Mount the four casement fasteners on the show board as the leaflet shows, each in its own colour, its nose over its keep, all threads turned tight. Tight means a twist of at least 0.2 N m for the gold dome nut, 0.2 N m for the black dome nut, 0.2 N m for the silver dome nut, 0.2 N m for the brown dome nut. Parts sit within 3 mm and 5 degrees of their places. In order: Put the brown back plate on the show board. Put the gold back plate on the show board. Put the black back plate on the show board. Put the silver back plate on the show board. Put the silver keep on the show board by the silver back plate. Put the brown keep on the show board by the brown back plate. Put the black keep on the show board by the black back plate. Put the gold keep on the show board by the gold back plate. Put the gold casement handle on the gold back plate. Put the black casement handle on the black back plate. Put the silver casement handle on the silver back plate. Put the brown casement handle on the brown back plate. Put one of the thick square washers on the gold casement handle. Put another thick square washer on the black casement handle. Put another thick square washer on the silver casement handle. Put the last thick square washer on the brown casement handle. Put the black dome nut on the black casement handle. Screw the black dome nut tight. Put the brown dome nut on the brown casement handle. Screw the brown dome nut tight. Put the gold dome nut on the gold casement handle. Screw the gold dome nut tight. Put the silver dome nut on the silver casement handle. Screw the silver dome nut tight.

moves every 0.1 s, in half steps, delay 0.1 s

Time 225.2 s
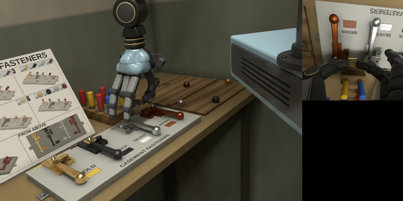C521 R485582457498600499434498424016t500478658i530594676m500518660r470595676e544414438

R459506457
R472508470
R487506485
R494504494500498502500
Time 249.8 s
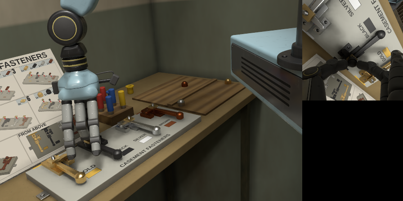C521 R454584422502600493528493404022t500475658i530608670m500520661r470594676e525426434

R500500500500390500500t500499500i500503498m500503500r500506497
R502500500500392500500i500509493r500516491
R500498498502394500500t500501500i500508494m500501499r500520488
R500500498502394500500m500500499r500519488e512532535
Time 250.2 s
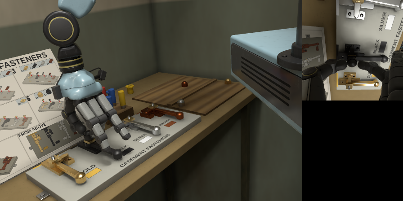C521 R454584422506600497587493452025t500474658i530612667m500523661r470608669e528432443

R502502498500396500500t500504500i500513489m500495499r500517488e526558564
R502500500500398500500t500505500i500512490m500495500e532564568
R500500504500422500500m500495500
R500500500500494500500t500499500m500495500
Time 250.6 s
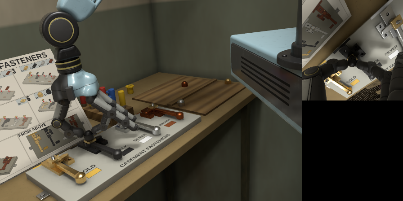C521 R454584423507600501598493518019t500477658i530622660m500520660r470624657e533442453

R500502496500564500500t500501499m500497498
R502502498500600500500t500504498i500499501m500492496r500497503e475448446
R500502500500608500500t500504498i500495504r500493506e464434426
R500500500500608500500i500493506r500492507
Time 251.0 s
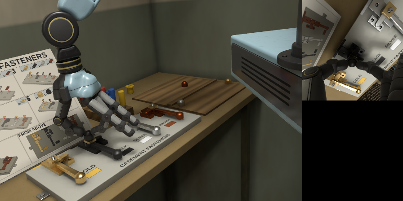C521 R454585422507600498593493463018t500477658i530621660m500519660r470622660e529434445

R500500500500608500500t500506498i500493505m500491496r500492506
R500500502500608500500i500493505r500494505
R500500502500610500500t500507497i500494504m500489495r500494504
R500500502500610500500t500504498i500499501m500494497r500498501
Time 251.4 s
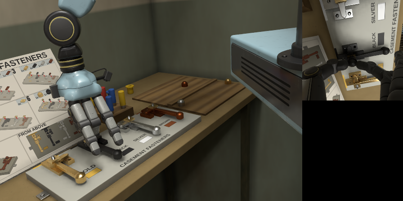C521 R454584422503600494540493409018t500477658i530612667m500519660r470613667e526428437

R502500502500610500500t500500499i500503498m500499500r500503498e481468447
R502500500500578500500t500499500m500501500
R502500500500498500500t500498500
R500500500500426500500t500498500m500501500
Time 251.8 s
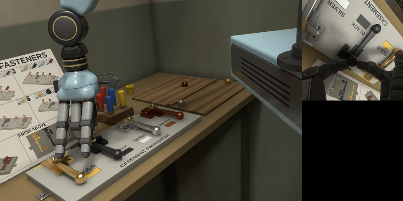C521 R454584422499600493495493400020t500476658i530615665m500520660r470616664e524424430

R500500502500392500500t500498500m500502500
R500500498500386500500t500499500i500503498m500503500r500502498
R502500498500390500500i500504497
R500500500500392500500i500505496r500505496
